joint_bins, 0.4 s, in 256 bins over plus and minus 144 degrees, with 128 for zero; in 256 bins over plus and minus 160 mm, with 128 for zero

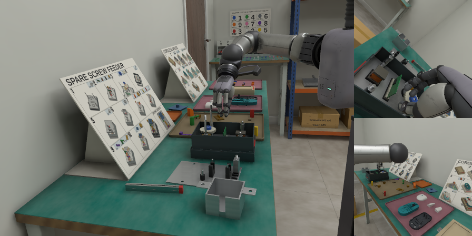R joints 103 64 77 130 -93 -40 11, 416 -34 109, 7 15 -99, 53 83 16, 17, tips 12 24 105, 20 55 105, 5 54 106, -8 34 55. Torso joints 688. Base. Camera 614 802 369, -6 -95 -30, -99 8 -6

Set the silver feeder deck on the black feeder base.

130 116 130 127 115 117 158 212 128 115 128 128 141 128 128 141 128 128 128 128 128 128 128 128
